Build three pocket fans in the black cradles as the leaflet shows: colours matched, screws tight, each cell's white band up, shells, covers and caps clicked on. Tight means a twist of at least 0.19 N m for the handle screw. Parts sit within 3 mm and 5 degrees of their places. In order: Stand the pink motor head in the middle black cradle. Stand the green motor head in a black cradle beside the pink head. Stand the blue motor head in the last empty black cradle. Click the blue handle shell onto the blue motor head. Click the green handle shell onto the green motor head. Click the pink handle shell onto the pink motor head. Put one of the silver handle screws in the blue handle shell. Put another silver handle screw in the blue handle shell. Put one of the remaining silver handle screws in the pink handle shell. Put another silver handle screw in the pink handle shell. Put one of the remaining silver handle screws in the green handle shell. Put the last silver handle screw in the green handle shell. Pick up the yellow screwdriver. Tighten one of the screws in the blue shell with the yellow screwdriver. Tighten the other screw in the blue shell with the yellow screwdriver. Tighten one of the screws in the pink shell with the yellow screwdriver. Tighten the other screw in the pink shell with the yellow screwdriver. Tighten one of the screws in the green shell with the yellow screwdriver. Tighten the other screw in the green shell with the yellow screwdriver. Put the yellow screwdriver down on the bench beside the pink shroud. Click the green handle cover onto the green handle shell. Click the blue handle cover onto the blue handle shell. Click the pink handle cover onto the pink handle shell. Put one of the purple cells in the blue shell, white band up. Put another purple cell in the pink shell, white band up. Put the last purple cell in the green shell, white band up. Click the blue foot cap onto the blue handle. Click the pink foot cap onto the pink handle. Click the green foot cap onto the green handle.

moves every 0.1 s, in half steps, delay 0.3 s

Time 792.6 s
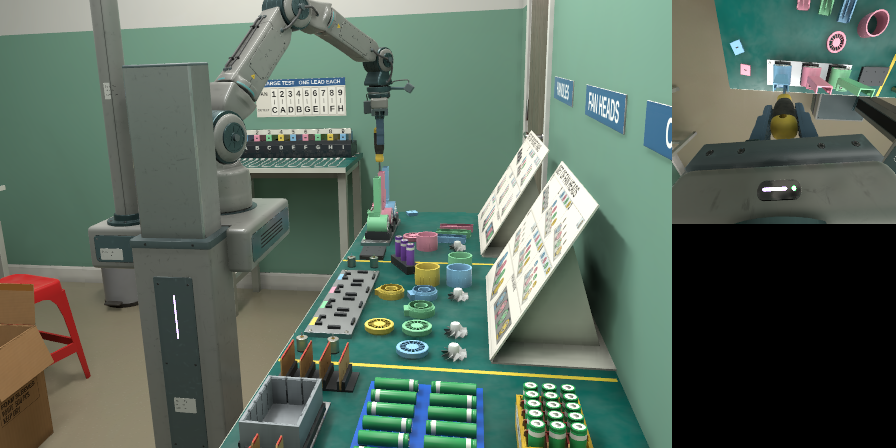C514 R532556719501600499517499401031e475465660

R496506501500430500500
R500510500500476500500
R502510500500514500500
R500506500500530500500
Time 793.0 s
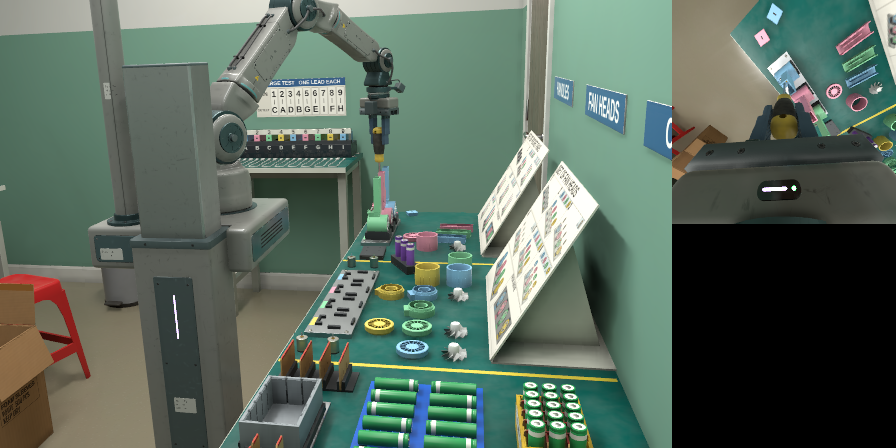C514 R531556720500600500582500443031e479465657

R500504498500524500500
R500504500500512500500
hold
hold
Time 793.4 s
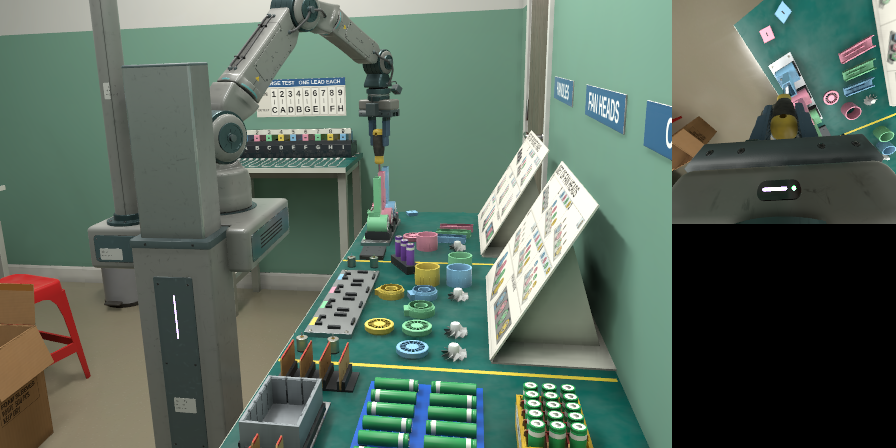C514 R531557720500600500577500436031e478465658

R500506498500546500500
R502506498500592500500
R502506498498614500500
R502506498498616500500
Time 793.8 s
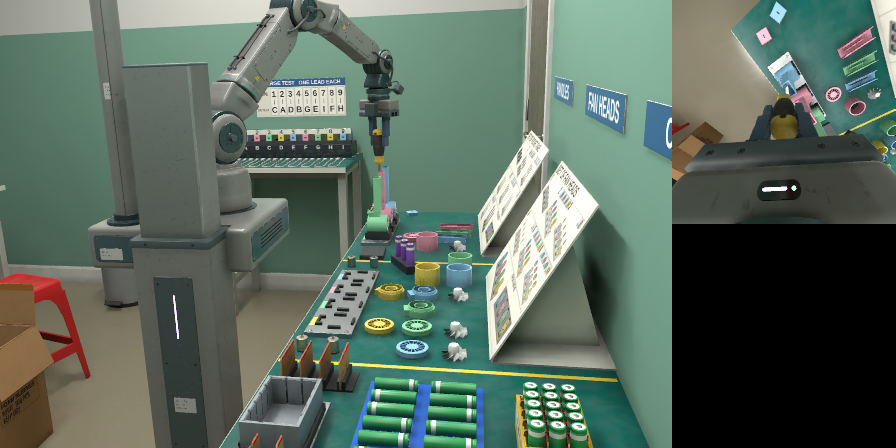C514 R531557720500600500574500433031e477465658

R501506496500618500500
R499506496500618500500
R497506496500618500500
R497506496498616500500
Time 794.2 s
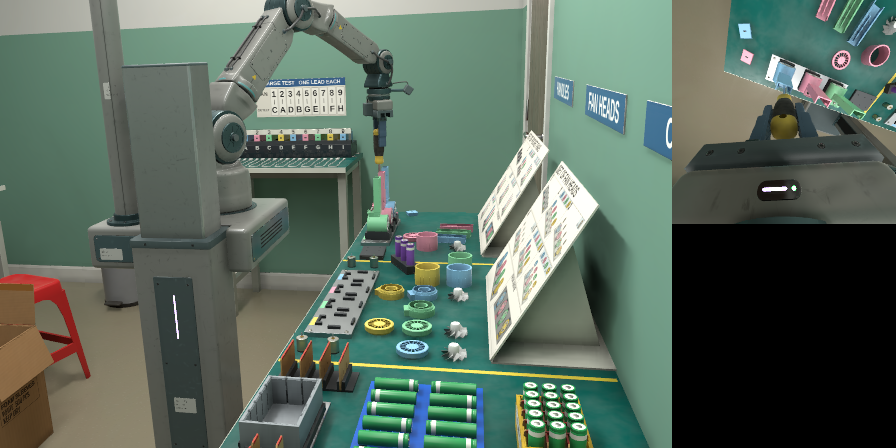C514 R532557719500600499504499400031e473466662

R497506496498616500500
R498506498498618500500
R496506499498618500500
R496506499498616498500
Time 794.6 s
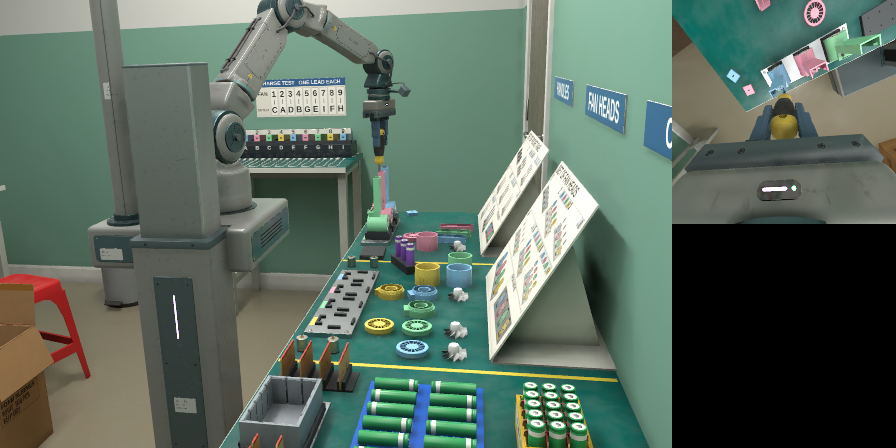C514 R531557718500600499430499429031e468467666

R496506499500616498500e480506517
R496506501500610500500
R498506500500572500500
R498506502498530500500
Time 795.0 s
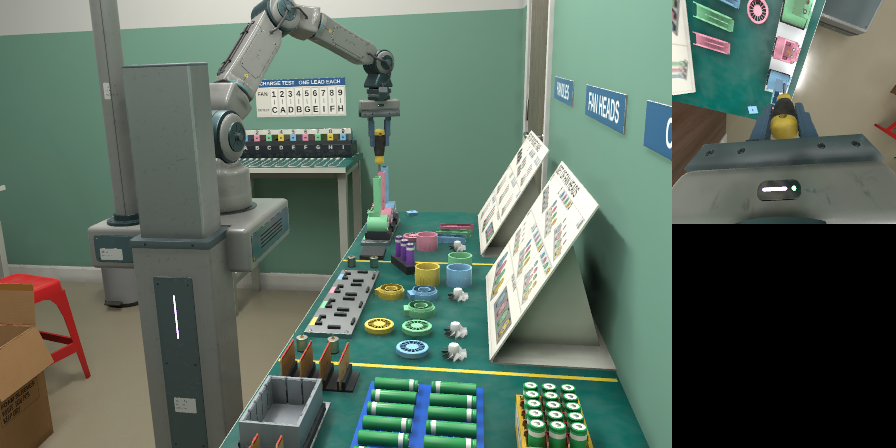C514 R531557718499600498400499503031e464468671

hold
R500506500
R500506498500504500500
R500504500500492500500
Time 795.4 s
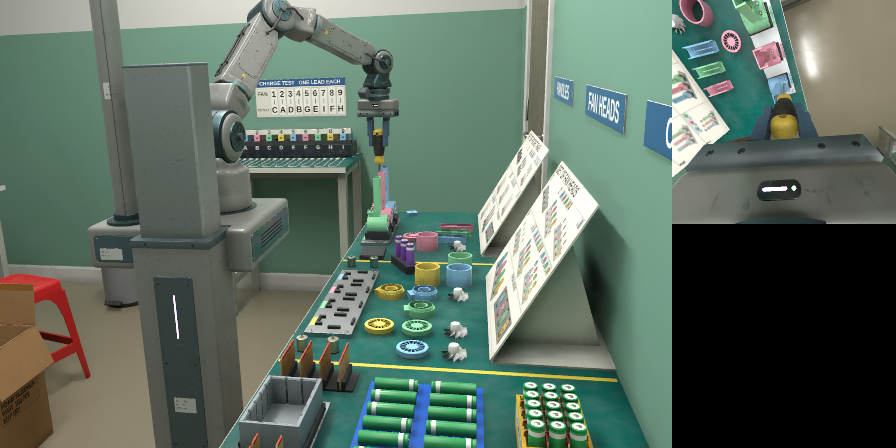C514 R530557718499600498409500542031e463469672

R502502500500480500500
R502498500500482500500
R502492500
R500484500
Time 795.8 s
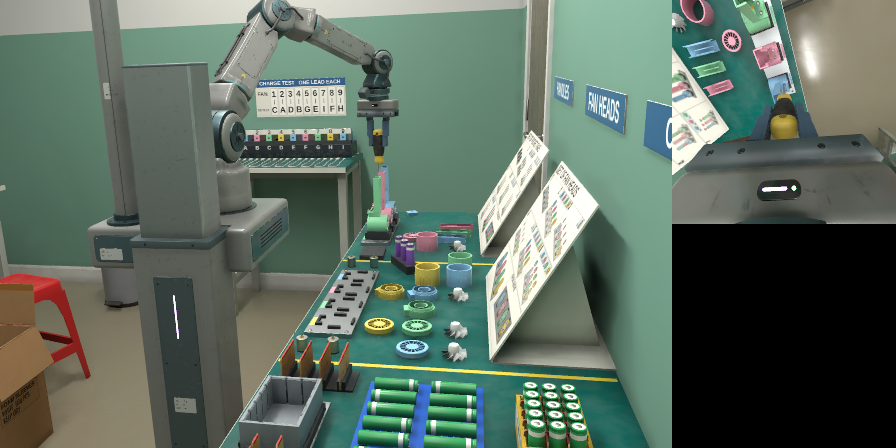C514 R530557718500600498407500536031e463469672

R498480500500494500500
R495478497500460500500
R493478493500422500500
R491480479500402500500
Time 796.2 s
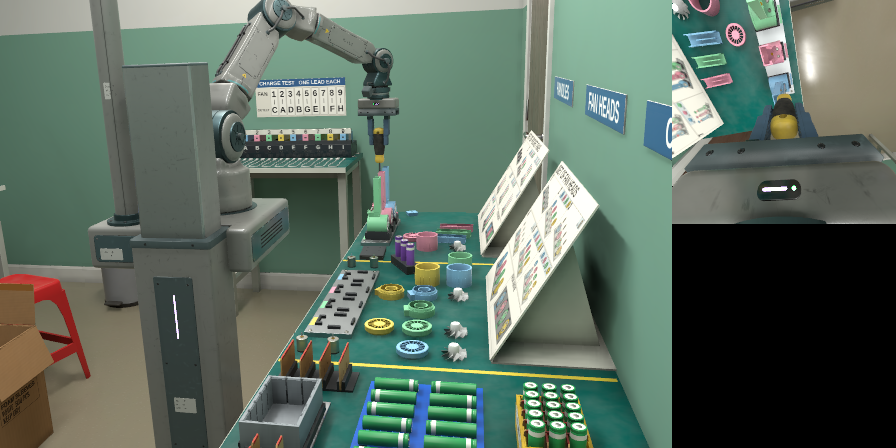C514 R531555718500600498405500531031e463468671

R489486465500400502500
R490490459500400502500
R492494459500400500500
R492496459500400500500
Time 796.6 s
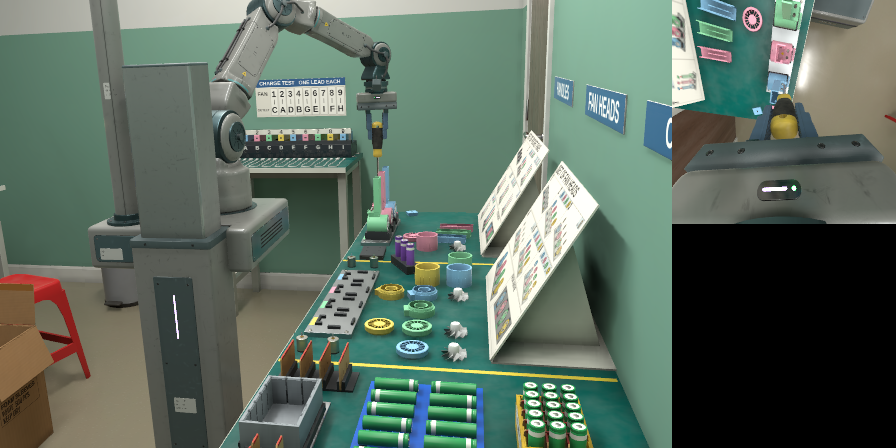C514 R529551715500600498403500476031e463462664

R494494460500398500500
R501496465500398502500
R506498473500406502500
R506500485500440500500
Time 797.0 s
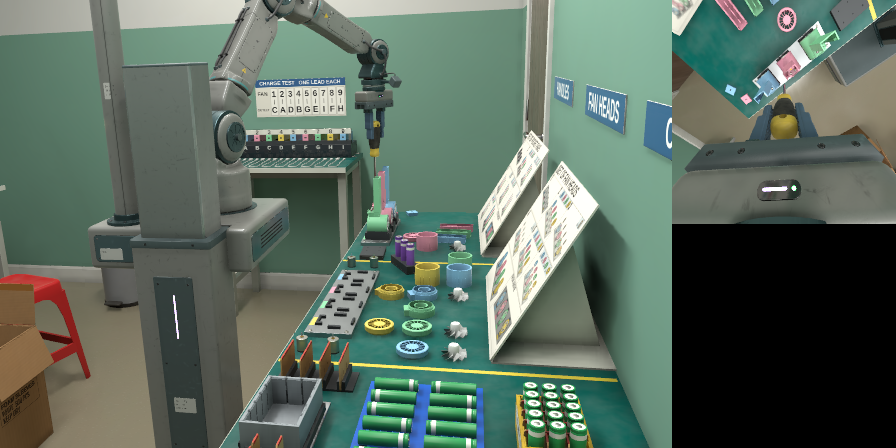C514 R527550707501600499443499418031e464456655

hold
hold
hold
R502510500500500500500
